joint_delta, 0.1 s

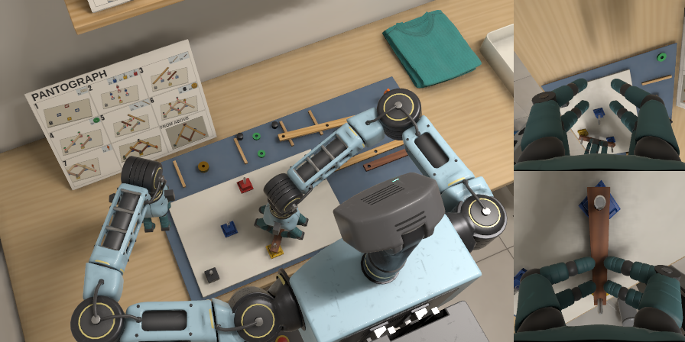R joints 92 2 -108 104 -92 72 52, 312 69 861, -1 0 -100, -65 -76 1, 9, tips 19 -12 109, 19 13 109, -19 13 109, -19 -12 109. L joints 114 77 -113 115 -85 89 19, 417 340 978, 0 0 -100, 95 -31 0, 31, tips 18 23 131, 19 -24 131, -19 -23 131, -19 24 131. Torso joints 690. Base. Camera -139 309 2242, 41 -16 -90, -39 -92 -1

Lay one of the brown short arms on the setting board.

R500500497499498497500491t500508494i500487491m500488491r500511491 L501500501500501501500499t500501500i500500500m500500500r500500500 B500500500
